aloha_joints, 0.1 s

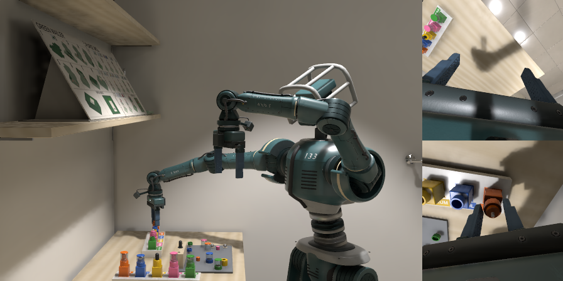R joints 81 68 -113 30 -65 72 -38, 377 -719 943, -2 -1 -100, -7 -100 1, 36. L joints 132 23 -113 75 128 -96 47, 488 130 1289, 0 0 -100, 0 100 0, 110. Torso joints 487. Base. Camera 1217 1366 1485, -48 -88 -7, -88 48 0
[2.302, 0.405, -1.968, 1.316, 2.226, -1.682, 0.812, 1.00, 1.421, 1.195, -1.977, 0.525, -1.133, 1.264, -0.659, 0.33, 0.487, 0.000, 0.000, 0.000]

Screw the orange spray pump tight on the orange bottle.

[2.302, 0.404, -1.968, 1.315, 2.226, -1.682, 0.811, 1.00, 1.404, 1.200, -1.936, 0.527, -1.154, 1.267, -1.104, 0.33, 0.487, 0.000, 0.000, 0.000]
